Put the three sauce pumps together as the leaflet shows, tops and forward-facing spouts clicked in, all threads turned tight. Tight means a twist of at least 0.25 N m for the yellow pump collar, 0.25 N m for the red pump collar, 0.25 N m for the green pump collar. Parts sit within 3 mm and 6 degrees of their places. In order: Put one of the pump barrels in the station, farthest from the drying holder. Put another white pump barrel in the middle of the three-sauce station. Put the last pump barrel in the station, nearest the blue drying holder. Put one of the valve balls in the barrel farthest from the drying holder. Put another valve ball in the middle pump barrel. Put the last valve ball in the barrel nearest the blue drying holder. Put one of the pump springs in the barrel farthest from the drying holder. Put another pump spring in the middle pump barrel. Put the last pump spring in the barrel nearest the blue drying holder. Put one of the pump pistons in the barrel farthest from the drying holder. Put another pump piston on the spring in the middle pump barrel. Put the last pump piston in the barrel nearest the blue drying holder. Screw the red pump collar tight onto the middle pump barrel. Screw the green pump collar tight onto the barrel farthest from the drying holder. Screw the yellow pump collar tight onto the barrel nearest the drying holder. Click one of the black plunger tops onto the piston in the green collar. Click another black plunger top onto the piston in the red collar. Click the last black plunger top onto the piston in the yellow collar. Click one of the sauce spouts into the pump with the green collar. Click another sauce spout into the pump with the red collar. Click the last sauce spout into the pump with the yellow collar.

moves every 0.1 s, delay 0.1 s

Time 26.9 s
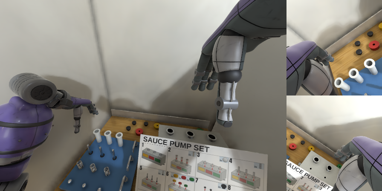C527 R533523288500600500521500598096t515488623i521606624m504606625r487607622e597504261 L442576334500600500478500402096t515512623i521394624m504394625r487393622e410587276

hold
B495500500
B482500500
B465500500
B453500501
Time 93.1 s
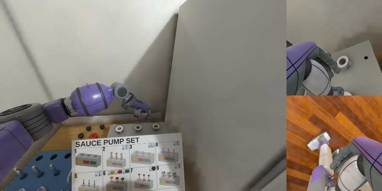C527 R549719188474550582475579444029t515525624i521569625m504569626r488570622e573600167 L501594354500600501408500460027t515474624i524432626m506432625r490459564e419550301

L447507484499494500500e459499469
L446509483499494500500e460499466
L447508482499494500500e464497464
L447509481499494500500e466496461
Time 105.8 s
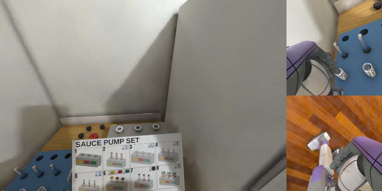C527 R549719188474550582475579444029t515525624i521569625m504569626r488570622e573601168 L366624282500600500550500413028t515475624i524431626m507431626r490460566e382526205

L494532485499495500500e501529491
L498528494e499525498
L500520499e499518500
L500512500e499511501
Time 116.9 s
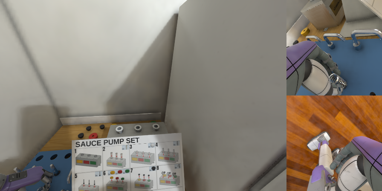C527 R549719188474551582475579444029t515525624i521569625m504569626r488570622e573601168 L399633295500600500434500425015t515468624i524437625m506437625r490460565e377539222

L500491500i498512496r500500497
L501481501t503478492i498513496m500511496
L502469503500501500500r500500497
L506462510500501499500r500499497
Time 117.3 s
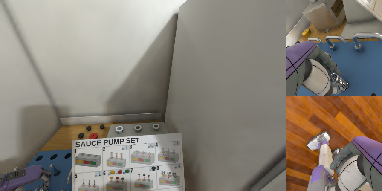C527 R549719188474551582475579444029t515525624i521569625m504569626r488570622e573601168 L400629295500600500434500425013t515466624i523438625m506438624r490459561e377537220

L512460521501502498500
L520464532502503498500t502478491r500499497
L527471539502504498500
L534479541503504497500
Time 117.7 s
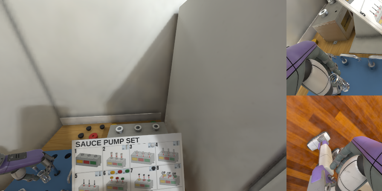C527 R549719188474550582475579444029t515525624i521569625m504569626r488570622e573601168 L404613303502600502432502427013t515467624i523438625m506439625r490458558e377534221

L538484540503504497500r500499499
L542486538503503497500
L543488535503503498500
L546488533503503497500
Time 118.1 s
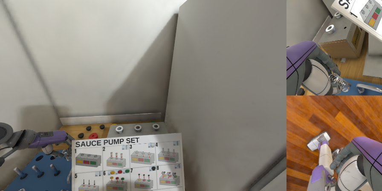C527 R549719188474551582475579444029t515525624i521569625m504569626r488570622e573601168 L420606320506600505428507431013t515466624i523438625m506439625r490457556e376536236

L546489530503504497500
L547489528503503498500
L550489527503503498500
L552489525502503497500
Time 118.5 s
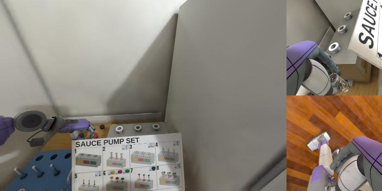C527 R549719188474551582475579444029t515525624i521569625m504569626r488570622e573601168 L440601332509599508425512434013t515466624i523438625m506439625r490457556e379541252

L552490523502503497500e516509541
L551491521502503498500
L554490521503503498500
L554491519503502498500
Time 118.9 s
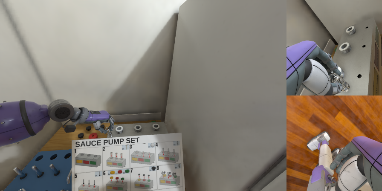C527 R549718188474551582475579444029t515525624i521569625m504569626r488570622e573600167 L462597342513599510423516438013t515466624i523438625m506439625r490457556e386545269

L554491517502502498500
L555491516502503498500
L554491516502503498500e533502535
L556492515502502498500t501479492i498513495m500511495e537502534
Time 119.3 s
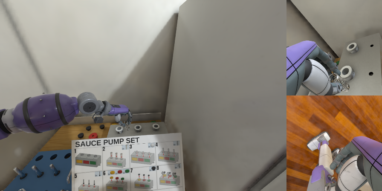C527 R549718188474551582475579444029t515525624i521569625m504569626r488570622e573600167 L485593349516598512421520442013t515466624i523438625m506439625r490457556e398548285

L555493514502502498500e539503531
L554497512502502498500e539504527
L550500511502502498500e538504523
L541505509e532505517
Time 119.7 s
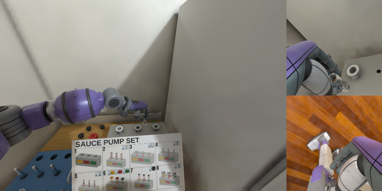C527 R549719188474551582475579444029t515525624i521569625m504569626r488570622e573601168 L508591354519597513420523445013t515467624i523439625m507439625r490457556e414549298

L531511507501501498500e525507512
L520513504e517508507
L508511501
L502507500
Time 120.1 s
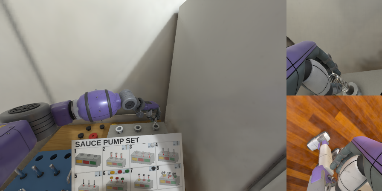C527 R548719188474551582475579444029t515525624i521569625m504569626r488570622e573600167 L522594357521597514420525446013t515467624i523439625m507439625r490457556e425551304

L500505500
hold
hold
hold
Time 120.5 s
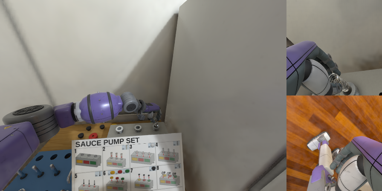C527 R549719188474551582475579444029t515525624i521569625m504569626r488570622e573601167 L523596357522597514420526446013t515467624i523439625m507439625r490457556e426552304

L499501500
L500503500
L500504500
L500504500
L499503500
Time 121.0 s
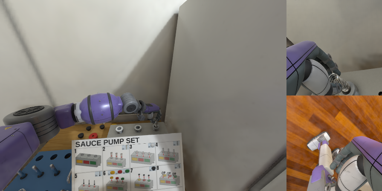C527 R549719188474551582475579444029t515525624i521569625m504569626r488570622e573601167 L523597357522597514420526446013t515467624i523439625m507439625r490457556e426553304

L498502499
L496502497
L496502497
L497502498499500502500
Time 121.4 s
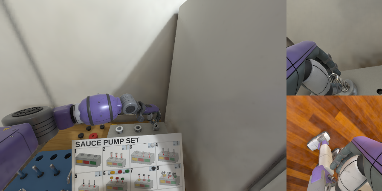C527 R549719188474551582475579444029t515525624i521569625m504569626r488570622e573601167 L521598356522597514420526446013t515467624i523439625m507439625r490457556e425553303

L501502500497500505500
L504502502495500507500
L505502504494500509500
L506501504493500510500
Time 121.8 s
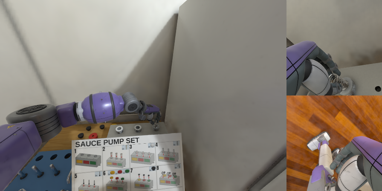C527 R549719188474551582475579444029t515525624i521569625m504569626r488570622e573601167 L522599357515598510418518445013t514467624i523439625m507438625r490457556e427552304

L506501504493500510500
L506502503494500508500
L504503502496500506500t503478492
L503504502
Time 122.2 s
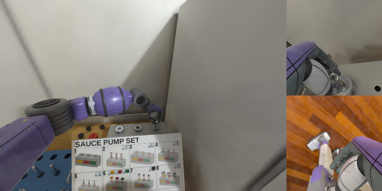C527 R549719188474551582475579444029t515525624i521569625m504569626r488570622e573601167 L524600358502600501417502444013t514467624i523439625m507438625r490457556e436549308

L502505502500500502500
L501506501
L501506501
L500506501
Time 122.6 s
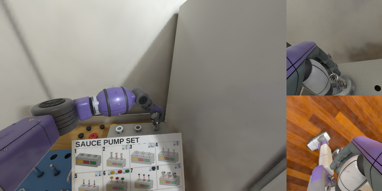C527 R549719188474551582475579444029t515525624i521569625m504569626r488570622e573601167 L524602358500600500417500445013t515467624i523439625m507439625r490457556e440549308

L500506500
L500506500
L500506500
L500506500
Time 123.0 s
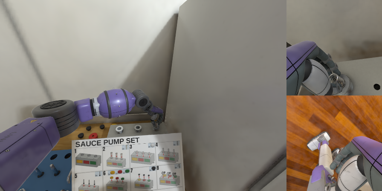C527 R549719188474551582475579444029t515525624i521569625m504569626r488570622e573601167 L525605358500600500417500445013t515467624i523439625m507439625r490457556e440551308

L500504500
L500502500
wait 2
Lt502485495i499508497m499508496
L500499500t501496499i500502499m500502499
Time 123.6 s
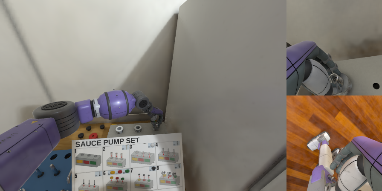C527 R549719188474551582475579444029t515525624i521569625m504569626r488570622e573601167 L525606358500600500417500444013t515467624i523439625m507439625r490457556e440552308

L500498500t500501500i500499500m500499500
L500497500t500501500i500498500m500498500
L500493500t500501500m500498500
L499488500t500502500i500498500m500498500
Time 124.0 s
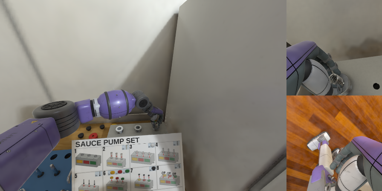C527 R549719188474551582475579444029t515525624i521569625m504569626r488570622e573601167 L525605358500600500417500444017t515469624i524437625m507437625r490457556e440551308

L495480499t500507500i500493500m500493500r500501502e494487500
L489474498500499500500t500509500i500491500m500492500r500501505e488483499
L476474495500497500500i500494500r500503506
L462479493499495500500i500497500r500502506
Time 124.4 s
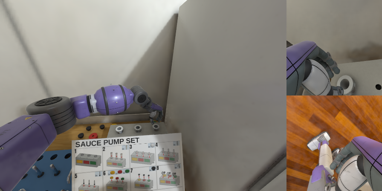C527 R549719188474550582475579444029t515525624i521569625m504569626r488570622e573601168 L522598358500600501417500444029t515475624i524431625m507431625r490458558e437547308

L451486491499493500500r500501505
L447492489500493500500
L445498488500493500500
L446500487499492500500r500500501e456496473
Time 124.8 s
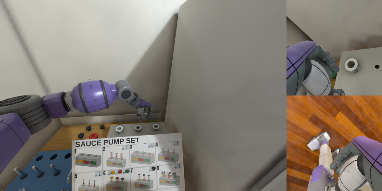C527 R549719188474550582475579444029t515525624i521569625m504569626r488570622e573601167 L504591355500600501422500437036t515479624i524428625m507428625r490460565e420544302

L445503487499492500500e458496470
L446505486499492500500
L447507486499492500500
L446506485500491500500
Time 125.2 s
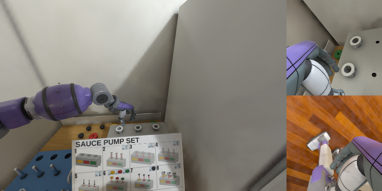C527 R549719188474551582475579444029t515525624i521569625m504569626r488570622e573601168 L481592350500600500430500429036t515479624i524428625m507428625r490460566e402544290

L446506484500491501500
L447506483499491501500
L447507482499491500500
L448507482499491500500
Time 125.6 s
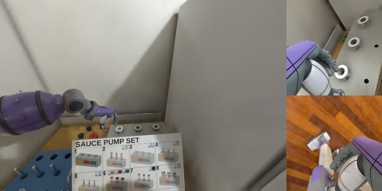C527 R549719188474550582475579444029t515525624i521569625m504569626r488570622e573601168 L459595344500600500440500420036t515479624i524428625m507428625r490460566e388543274

L449507481500491500500
L449507479500490500500
L449507477499490500500
L450507477499490500500
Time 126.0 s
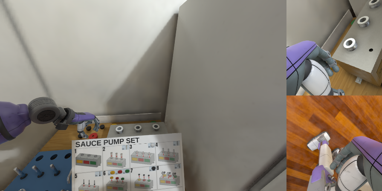C527 R549719188474551582475579444029t515525624i521569625m504569626r488570622e573601168 L437598336500600501451501413036t515479624i524428625m507428625r490460566e380541256

L452508476500489500500e493494457
L451509473500488501500e496496456
L453508471500488500500e499496457
L453509469499488500500e501494457
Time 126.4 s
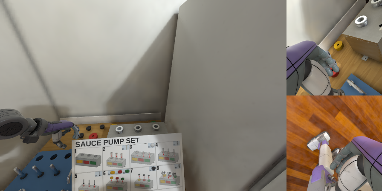C527 R549719188474551582475579444029t515525624i521569625m504569626r488570622e573600167 L416601326500600500466500406036t515479624i524428625m507428625r490460566e376538237

L456509468500488500500e503493457
L457511466500487501500e506493461
L460514464500487500500e508493462
L463519462499486500500e509495465
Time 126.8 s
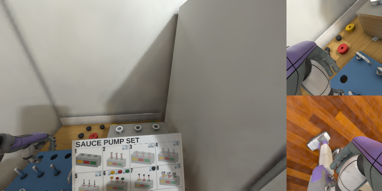C527 R549719188474550582475579444029t515525624i521569625m504569626r488570622e573601168 L397605313500600501483501401036t515479624i524428625m507428625r490460566e377536220

L469526464500487500500e508498472
L475535467499489500500e506503479
L482539475500492500500
L490539484500495501500
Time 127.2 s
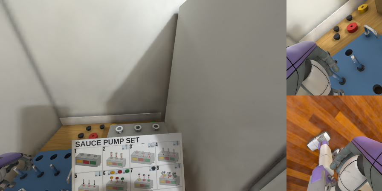C527 R549718188474550582475579444029t515525624i521569625m504569626r488570622e573600167 L384615299501600500501500400036t515479624i524428625m507428625r490460566e380535207

L495535491500497501500
L499528497
L500519499
L500512500
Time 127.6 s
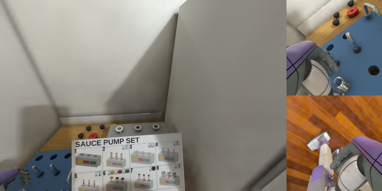C527 R549719188474551582475579444029t515525624i521569625m504569626r488570622e573600167 L381630294500600500506500400036t515479624i524428625m507428625r490460566e380540208

L500505500
hold
hold
L500500500
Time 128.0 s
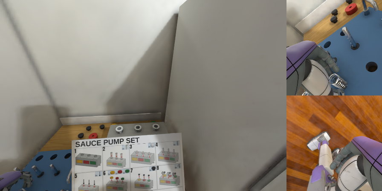C527 R549719188474551582475579444029t515525624i521569625m504569626r488570622e573600167 L381633294500600500506500400036t515479624i524428625m507428625r490460566e379542209

Lt500497500i500502500m500502500
Lt500492500i500507500m500508500
Lt500488500i500511500m500511500
Lt500492500i500508500m500507500
Lt501494498i500502499m500502499
Lt502486495i499505498m499505497r500500498
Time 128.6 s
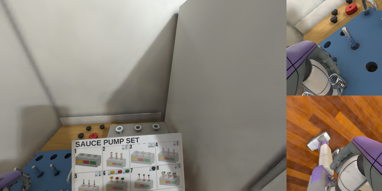C527 R549719188474551582475579444029t515525624i521569625m504569626r488570622e573600167 L381633294500600500506500400018t515470624i524437625m507437625r490460566e379543209

Lt503478492i498510497m499510496r500500497
Lt502479493i498512497m499511496
L500499500i498512496r500500497
L500495500i498513496m500510496r500500497
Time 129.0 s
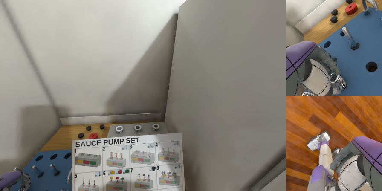C527 R549719188474551582475579444029t515525624i521569625m504569626r488570622e573600167 L381633294500600500506500400013t516466623i524436625m506438624r490460563e379542209

L500488500
L500476502r500499497e502488494
L502466505e503486492
L508461514501500500500
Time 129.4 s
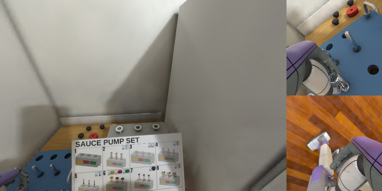C527 R549719188474551582475579444029t515525624i521569625m504569626r488570622e573600167 L381628294500600500506500400013t515466623i524437625m506439624r490460560e380540207

L514461525502500500500t501480492r500499498
L522466534503500500500
L528475538503500500500
L534481540504500500500r500499499e491513528
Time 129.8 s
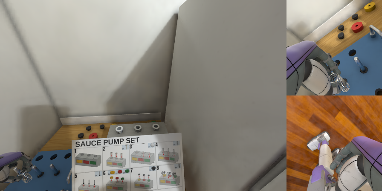C527 R549718188474551582475579444029t515525624i521569625m504569626r488570622e573600167 L386612303500600503506503400013t515466623i524437625m506439624r490458557e379537209

L537485539504500500500e492514534
L541486537504500500500e493511537
L543488533504500501500e495507540
L544488530504500501500e497504543
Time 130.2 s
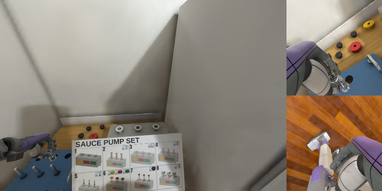C527 R549719188474551582475579444029t515525624i521569625m504569626r488570622e573601167 L402606319500600508506508400013t515466623i524437625m506439624r490457556e376542223

L547488530504500500500
L547489528504500500500
L548490525503500500500
L549490523503500500500
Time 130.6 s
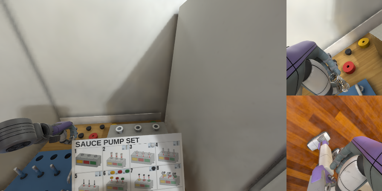C527 R549719188474551582475579444029t515525624i521569625m504569626r488570622e573601168 L421601331499599513506513401013t515466623i524437625m506439624r490457556e377543242

L551490522503501500500t500481493i498513495r500499499
L551490520503501501500
L551491519503500500500
L552491518503500500500e527493551
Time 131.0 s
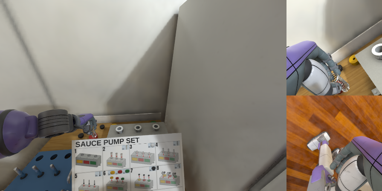C527 R549719188474551582475579444029t515525624i521569625m504569626r488570622e573601168 L442596340499599517506517402013t514466623i524438625m506439624r490457556e383541264

L553491517503500500500e532492550
L552491516e536493547
L552492514502500500500e539495543
L553493513503500501500t503480492e542496540
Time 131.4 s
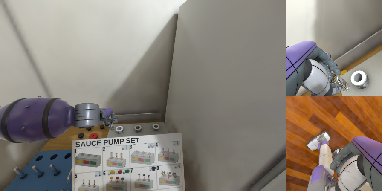C527 R549719188474551582475579444029t515525624i521569625m504569626r488570622e573600167 L464593347499598521506521402013t513466623i524438625m506439624r490456555e396539285

L553494513503500500500e545497536
L550499512502500500500
L543503509502500500500
L533508506
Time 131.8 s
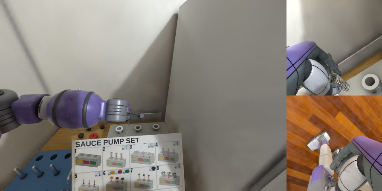C527 R549719188474551582475579444029t515525624i521569625m504569626r488570622e573601167 L486590352499597524506524403013t513466623i524438625m506439624r490456555e415538300

L524512504
L513512503501500500500
L505510501
hold
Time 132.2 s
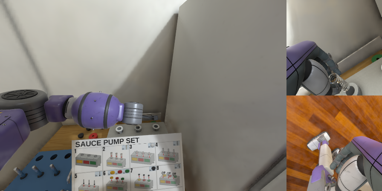C527 R549719188474551582475579444029t515525624i521569625m504569626r488570622e573601167 L497595354498597525506525403013t513466623i524438625m506439624r490456555e425541305

L499502500
Lt504480493
hold
hold
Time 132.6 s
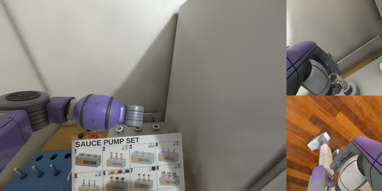C527 R549719188474551582475579444029t515525624i521569625m504569626r488570622e573601168 L497596354498597526506526404013t514466623i524438625m506439624r490456555e426542305

L500502500
L500504500e500498500
L500504500
L500503500
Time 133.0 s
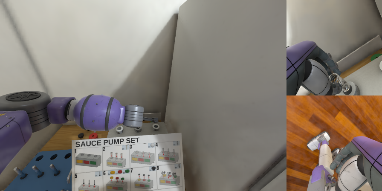C527 R549719188474551582475579444029t515525624i521569625m504569626r488570622e573601168 L497597354498597526506526404013t514467623i524438625m506439624r490456555e426542305

L500503498
L500502496
L500502495
L500502495499500500500
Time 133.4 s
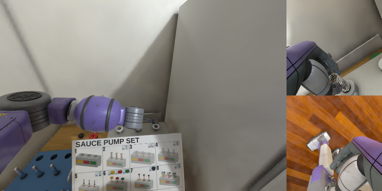C527 R549719188474551582475579444029t515525624i521569625m504569626r488570622e573601168 L497598354498597526506526404013t514467623i524438625m506439624r490456555e426542305

L500502499496500500500
L500502503493500500500
L500502506490500499500
L500501507488500499500
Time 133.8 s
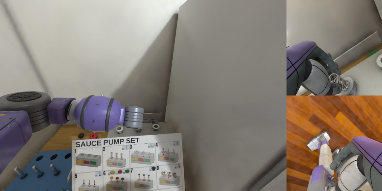C527 R549719188474551582475579444029t515525624i521569625m504569626r488570622e573601168 L497599353498598521506521402013t515467624i524438625m506439624r490456555e426542305

L500501507488500499500
L500501506489500499500
L500502505492500499500
L499504504
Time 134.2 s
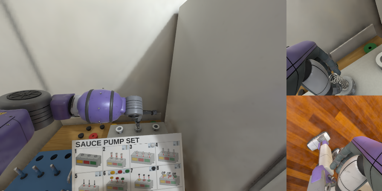C527 R549719188474551582475579444029t515525624i521569625m504569626r488570622e573601168 L497600355499600505507505400013t514467624i524438625m506439624r490456555e427541305

L499506503498500500500
L500505502
L500505502
L500506501e500499500
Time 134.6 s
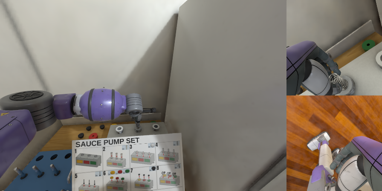C527 R549719188474551582475579444029t515525624i521569625m504569626r488570622e573601168 L497602356500600500507500400013t514467624i524438625m506439624r490456555e428542306

L499507500
L500505500
L500506500
L500506500
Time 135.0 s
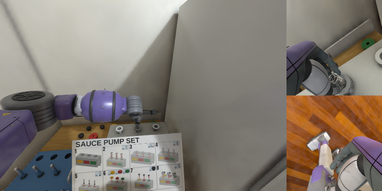C527 R549719188474551582475579444029t515525624i521569625m504569626r488570622e573601168 L497604357500600500507500400013t514467624i524438625m506439624r490456555e428542306

L500505500
L500503500
hold
hold
